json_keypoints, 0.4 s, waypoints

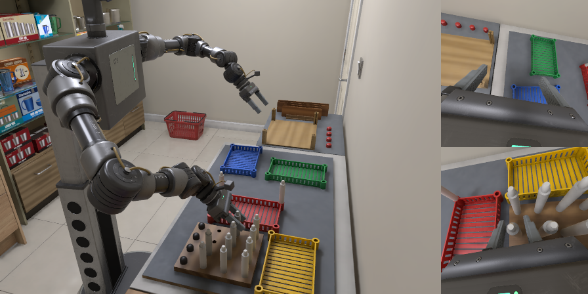R 575 -260 82, 71 0 -70, 0 -100 0, 38. L 614 400 244, 68 -18 -71, -26 -97 0, 110. Base. Camera 636 -1120 781, -13 89 -45, 99 14 -1
{"right": {"points": [489.6, -260.3, 166.0, 574.9, -231.0, 81.7, 575.1, -289.3, 81.7]}, "left": {"points": [531.8, 421.2, 328.5, 597.2, 336.7, 243.6, 630.4, 462.4, 243.6]}, "base": [0.0, 0.0, 0.000]}

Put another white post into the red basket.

{"right": {"points": [489.5, -260.4, 166.2, 574.8, -250.1, 81.9, 574.9, -270.5, 81.9]}, "left": {"points": [531.6, 421.3, 328.5, 597.0, 336.8, 243.6, 630.2, 462.5, 243.6]}}
